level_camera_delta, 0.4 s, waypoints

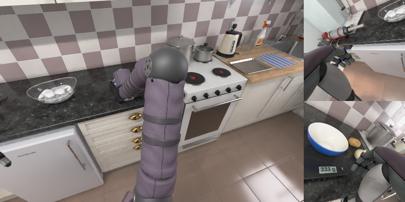R -106 574 716, 4 99 16, 26 -17 95, 60, tips 15 5 139, 21 80 140, 4 79 141, -13 80 136, -28 83 121. L -429 370 205, 0 100 0, 90 0 -43, 114, tips 15 24 137, 21 -109 141, 4 -109 141, -13 -110 136, -28 -111 118. Camera 669, 0 67 74, 100 0 0

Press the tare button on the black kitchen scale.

R500500500500500500480t514526499i499515500m500490499r497490500l497488500 L500500500500500500500
